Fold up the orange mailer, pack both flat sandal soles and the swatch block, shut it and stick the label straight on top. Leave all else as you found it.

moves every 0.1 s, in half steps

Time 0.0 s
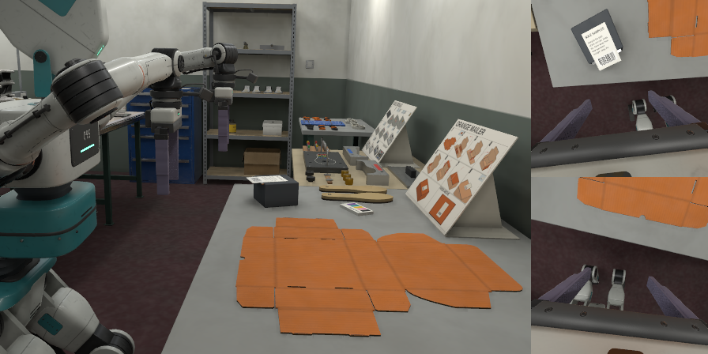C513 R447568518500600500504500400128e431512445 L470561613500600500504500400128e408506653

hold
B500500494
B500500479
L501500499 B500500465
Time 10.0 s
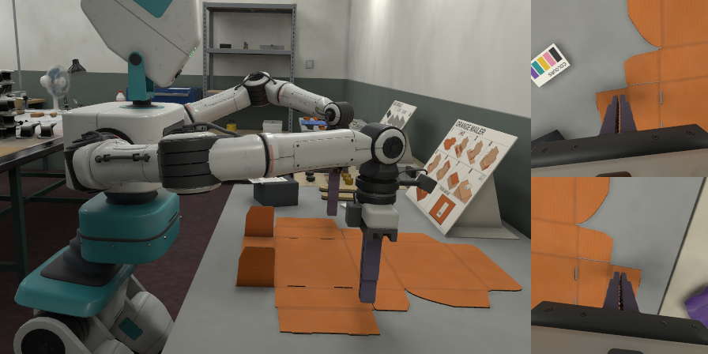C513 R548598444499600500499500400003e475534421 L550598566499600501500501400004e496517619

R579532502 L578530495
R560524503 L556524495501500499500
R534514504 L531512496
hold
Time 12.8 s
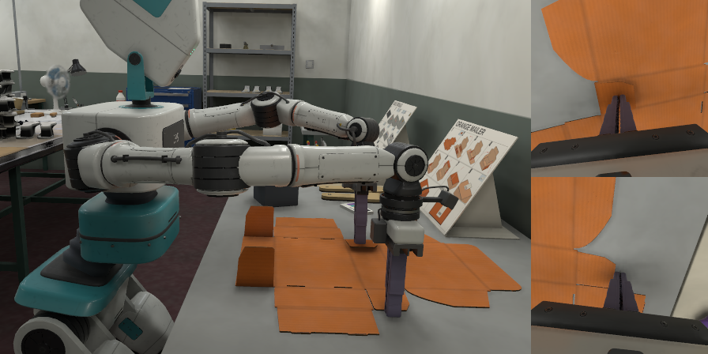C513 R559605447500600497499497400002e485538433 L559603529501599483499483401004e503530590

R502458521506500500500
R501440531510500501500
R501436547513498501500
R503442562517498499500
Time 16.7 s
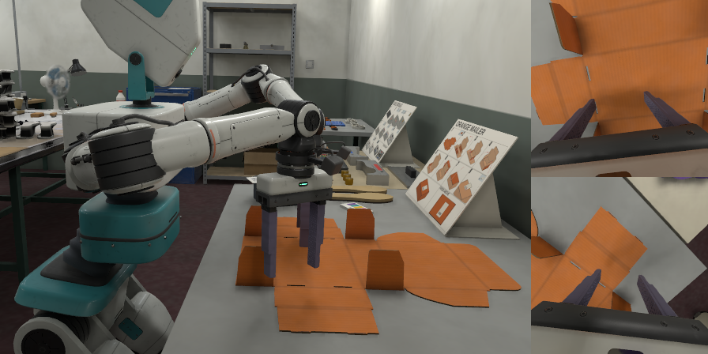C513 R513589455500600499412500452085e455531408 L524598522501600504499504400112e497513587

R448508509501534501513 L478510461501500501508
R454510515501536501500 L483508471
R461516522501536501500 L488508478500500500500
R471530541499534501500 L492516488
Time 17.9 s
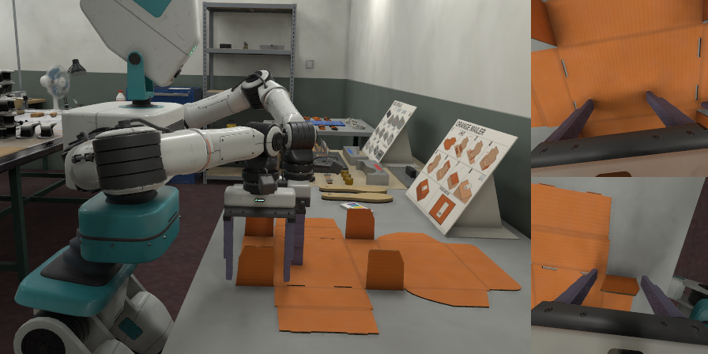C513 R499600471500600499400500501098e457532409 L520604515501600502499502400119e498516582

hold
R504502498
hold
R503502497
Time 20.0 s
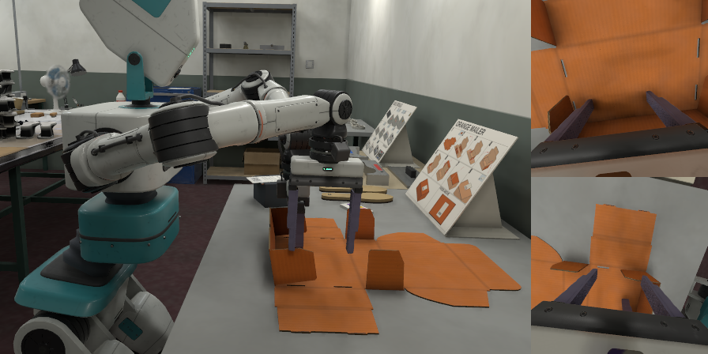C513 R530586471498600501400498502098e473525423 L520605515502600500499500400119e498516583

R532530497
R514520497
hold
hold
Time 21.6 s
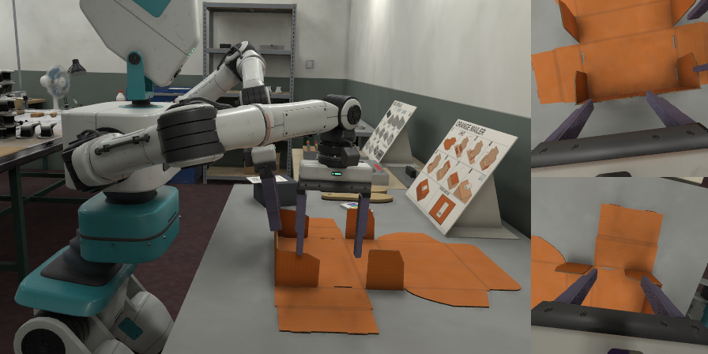C513 R532587471498600500400498501098e475526425 L508585516519598502499502400119e487498585

R514492499 L506542508e504510490
R528470499 L506540508
R554466498
R576480496
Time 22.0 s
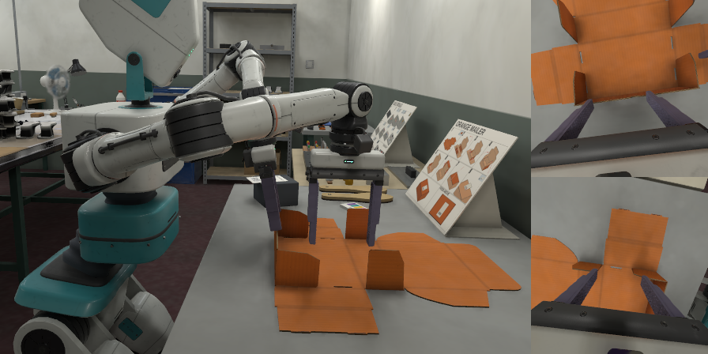C513 R540581471500600500400500501098e478524428 L508586516519598500498500400119e487498587

R588494496
R588502496
R573504497
R557506497
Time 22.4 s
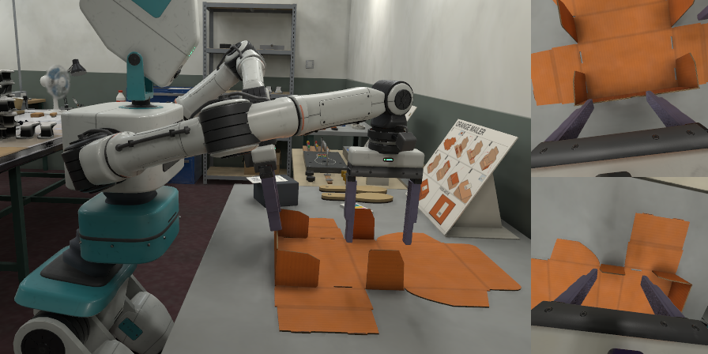C513 R557580471499600501400499501098e487525443 L508586516519598500498500400119e487498587

R532504497
hold
hold
hold
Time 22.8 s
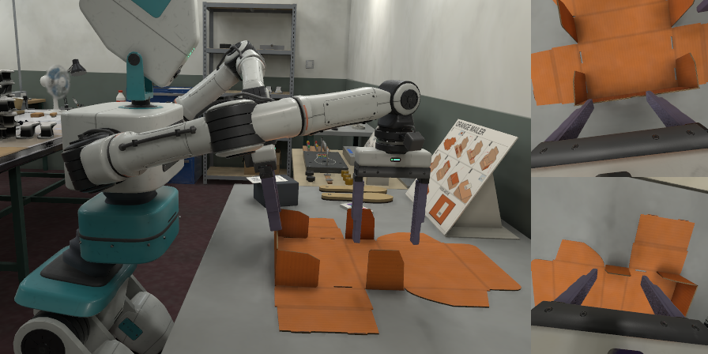C513 R559580471500600500400500501098e489525446 L508586516519598500498500400119e487498587

hold
R506508500
hold
R504508498
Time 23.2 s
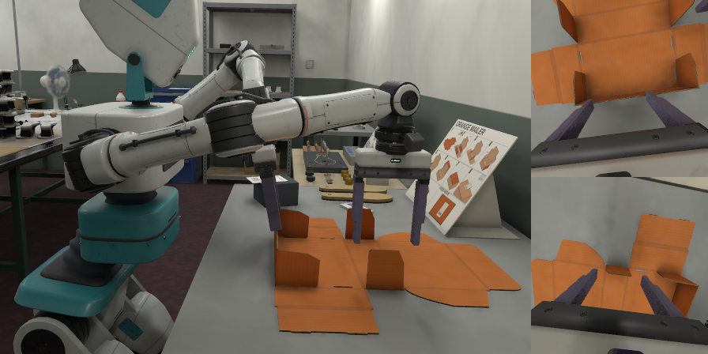C513 R559581471500600500400500501098e489526447 L508586516519598500498500400119e487498587

hold
hold
hold
R504538498 L505540510511498502500
R506572497 L503540511
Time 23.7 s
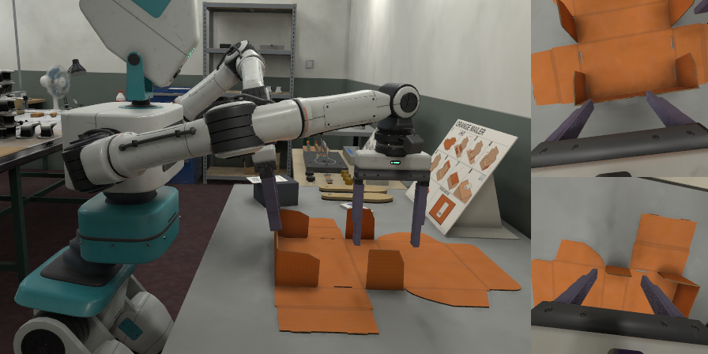C513 R559584471500600500400500501098e489527446 L508586516519598500498500400119e487498587

R506594497
R504590498
R493540499
R483484501
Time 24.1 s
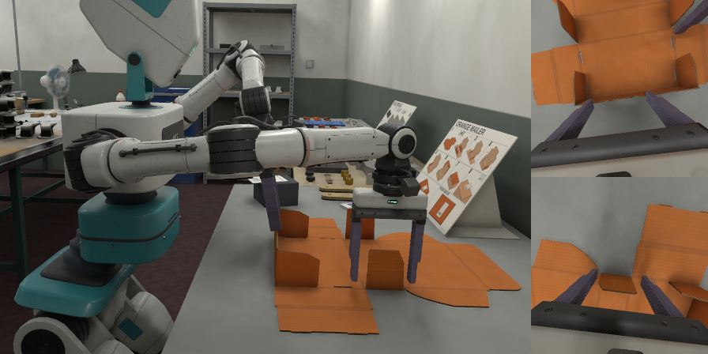C513 R559599470500600500400500501098e489534442 L508586516519598500498500400119e487498587

R479458500500500503500e487470488
R473460500499500504496
R466464499500500506500
R460470499500500508485
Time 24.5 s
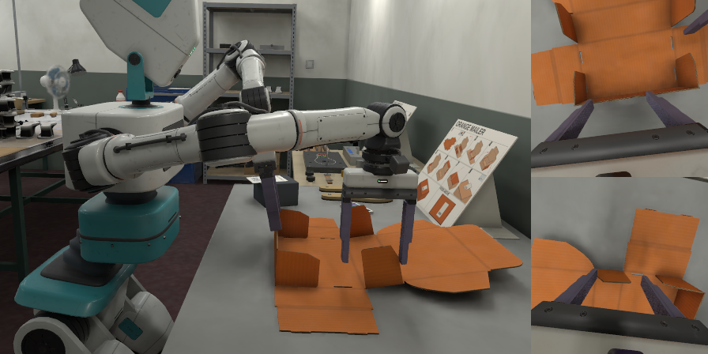C513 R553589471500600500400500502096e486528438 L508586516519598500498500400119e487497587

R453478501501500511500
R446486500499500513487 L505540513
R443496500501500514500
R443508500501498514493
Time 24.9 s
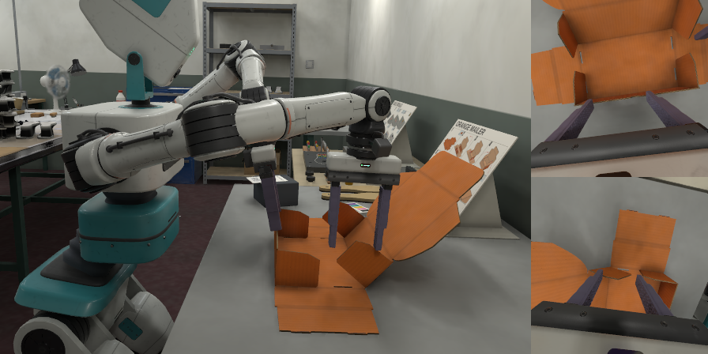C513 R543583471496600500400496502074e482525433 L508586516520598500498500400119e487498587

R445518498
R448528498
R452534499500500506500
R456536501501500501500
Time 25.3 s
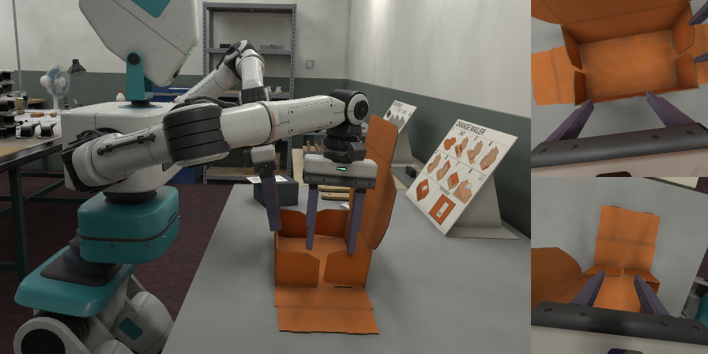C513 R532585471494600500400494501067e476526426 L508586516520598500498500400119e487498587

R469534499500500497500
R479532500500500494500
R482532499
hold
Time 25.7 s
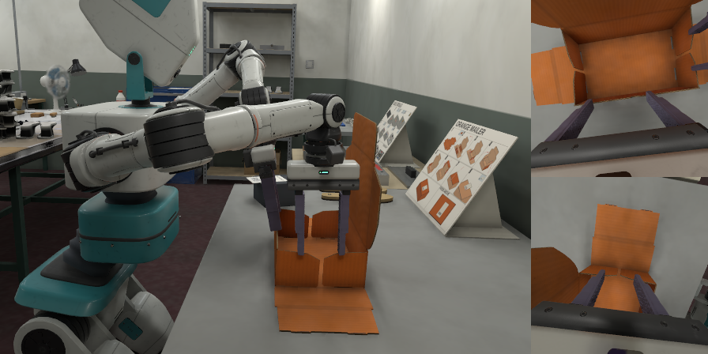C513 R529587471503600500400503502065e472527421 L508586516520598500498500400119e487497587

hold
hold
R494538497
R501544499 L505536513
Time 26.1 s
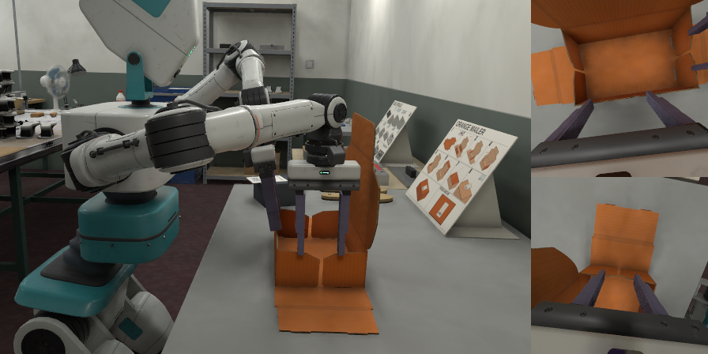C513 R529587471502600500400502502064e472527421 L508586516520598500498500400119e487498587

R503544497 L505508513
L505480518512498505482
L509474549506500505500
L515482576497500506461
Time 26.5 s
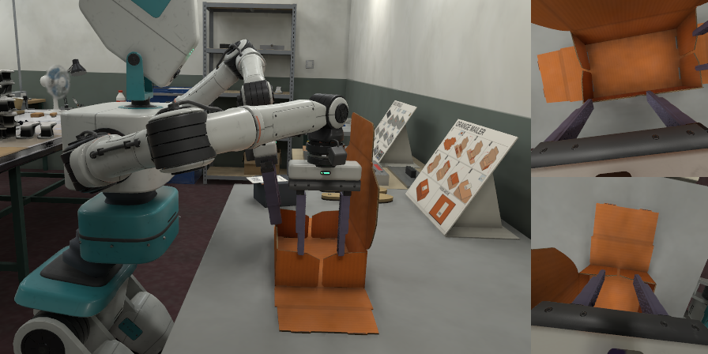C513 R529587471501600501400501502064e472527421 L509582521518598503499503400120e486497591

L521494592496500507500e500498600
L525498591496500510460e496506596
L530502589499500510466
L535504589501500511463
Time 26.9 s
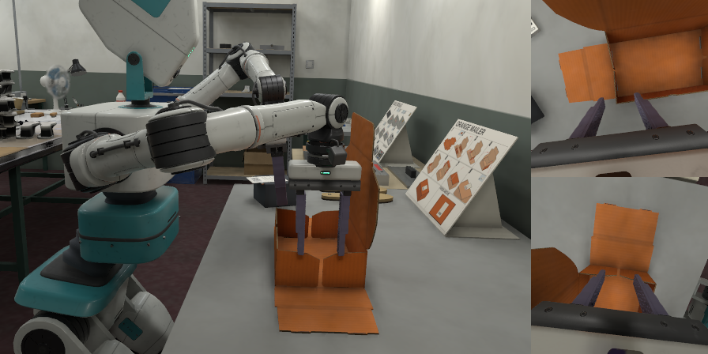C513 R529587471501600501400501501064e472527421 L513580542512599499498499400061e486498613

L537506590502500513500
L538508589503500511479e493524564
L538514586503500511500e490524556
Re506508503 L538524586502500510493e491528551
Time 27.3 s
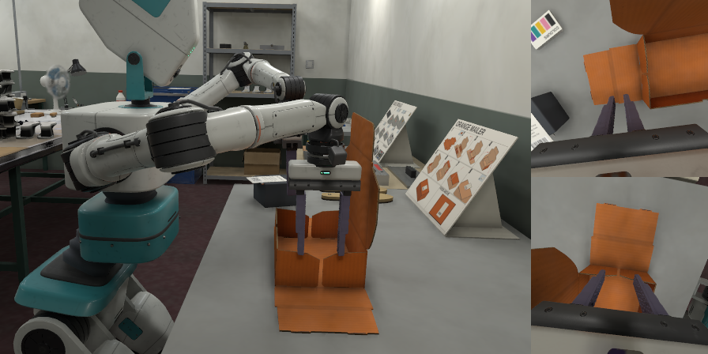C513 R529587471501600501400501501064e472527421 L520582562504600499498500400020e484505628

L538542580502500507500
L536554571503500503496
L533566565
L531568561503500500500
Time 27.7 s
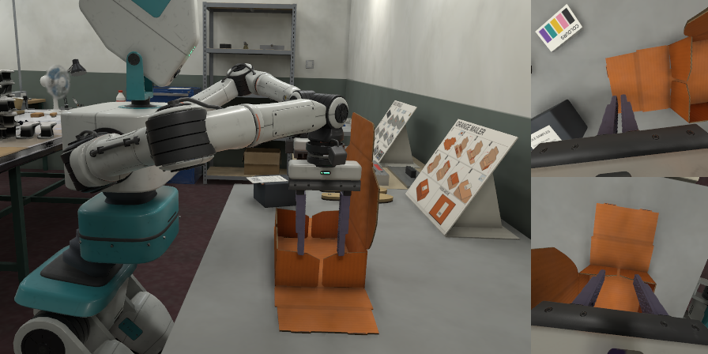C513 R529587471501600501400501501064e472526421 L527593579500600500498500400008e484513638

L526558548503500500500
L521542533e498512511
L512524516e499502504
L507508504501500499503
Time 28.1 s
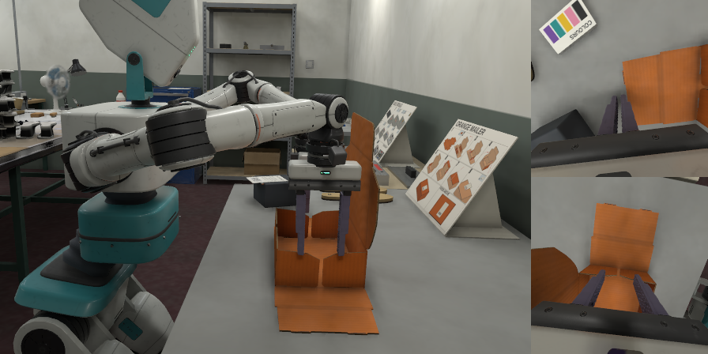C513 R529587471501600501400501501064e472526421 L531602587501600501498501400008e483517642

L503504500503500500503
L504504498501500501503
L504502498500500500497
L503502497
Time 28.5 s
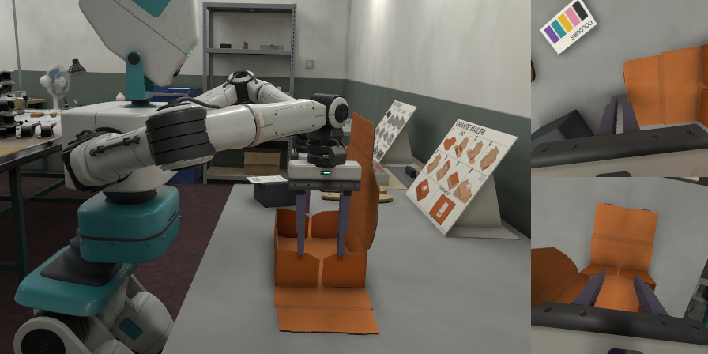C513 R529587471501600501400501501064e472526421 L531602587501600502498502400011e483517642

hold
hold
L504504498
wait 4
L507506498
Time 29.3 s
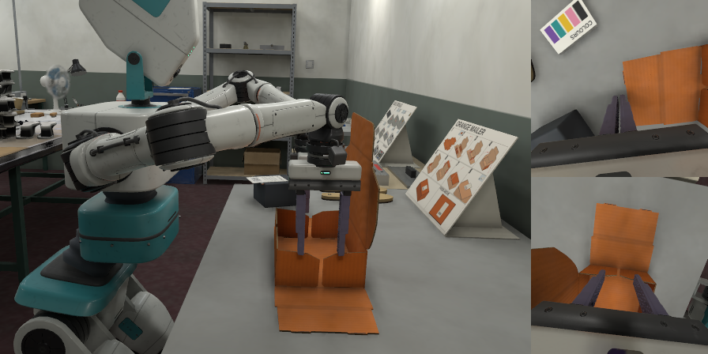C513 R529587471501600501400501501064e472526421 L531602587502600502498502400005e483517642

L508506497
hold
hold
L503514494500500503500
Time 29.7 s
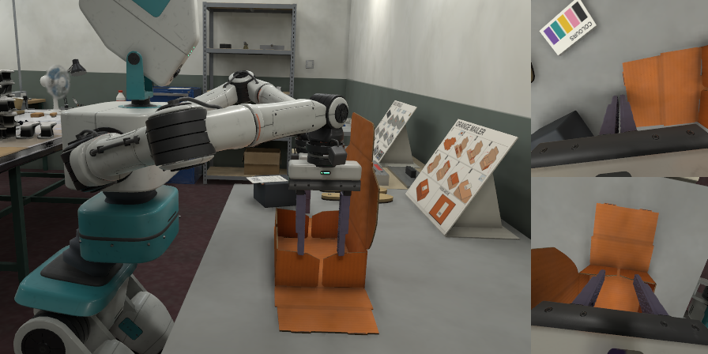C513 R529587471501600501400501501064e472526421 L531602587501600502498502400005e484517641

L502524491502500504500
L504520487
L504510484
L504510487
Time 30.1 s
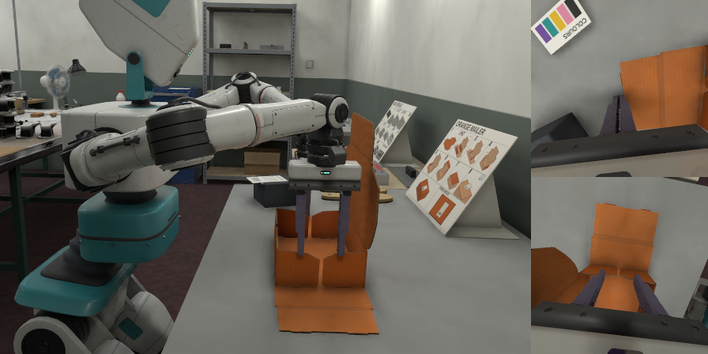C513 R529587471501600500400501501064e472526422 L531605586500600503498503400003e486518639

L504512487496500502500
L504504487487500502500
L504490484477500501500
L503462476469500501500
